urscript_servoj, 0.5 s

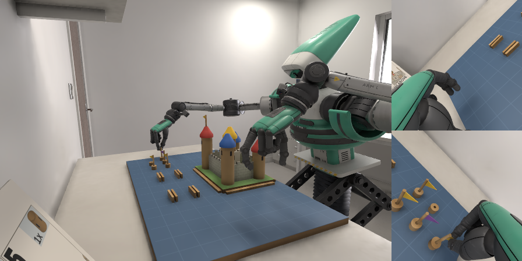R joints 93 47 -76 71 81 -54 1, 704 -256 78, 8 3 -100, 92 38 9, 0, tips 15 39 125, 16 53 126, 7 44 74, -10 40 66, -21 39 60. L joints 138 88 -108 122 80 -74 33, 482 341 171, 0 1 -100, -100 3 0, 70, tips 15 -4 124, 24 -89 125, 6 -90 126, -10 -40 66, -22 -39 60. Torso joints 187. Base. Camera 753 832 347, -20 -96 -18, -98 21 -3
servoj([1.6191, 0.8186, -1.3190, 1.2385, 1.4140, -0.9395, 0.0158]) # right
rq_move(255) # right
set_thumb([0.015, 0.039, 0.125]) # right
set_index([0.016, 0.053, 0.126]) # right
set_middle([0.007, 0.044, 0.074]) # right
set_ring([-0.010, 0.040, 0.066]) # right
set_little([-0.021, 0.039, 0.060]) # right
servoj([2.4013, 1.5410, -1.8803, 2.1212, 1.4045, -1.2903, 0.5781]) # left
rq_move(68) # left
set_thumb([0.015, -0.004, 0.124]) # left
set_index([0.024, -0.089, 0.125]) # left
set_middle([0.006, -0.090, 0.126]) # left
set_ring([-0.010, -0.040, 0.066]) # left
set_little([-0.022, -0.039, 0.060]) # left
set_torso([0.187])
set_base([0.000, 0.000, 0.0000])

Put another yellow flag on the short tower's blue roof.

servoj([1.6453, 0.8207, -1.3058, 1.2468, 1.4167, -0.9772, 0.0220]) # right
set_thumb([0.015, 0.045, 0.123]) # right
set_index([0.017, 0.047, 0.124]) # right
set_middle([0.007, 0.044, 0.071]) # right
set_ring([-0.010, 0.040, 0.062]) # right
set_little([-0.021, 0.039, 0.057]) # right
servoj([2.4015, 1.5419, -1.8802, 2.1216, 1.4045, -1.2903, 0.5775]) # left
rq_move(66) # left
set_ring([-0.010, -0.040, 0.065]) # left
set_little([-0.021, -0.039, 0.060]) # left
set_base([0.000, 0.000, -0.0002])
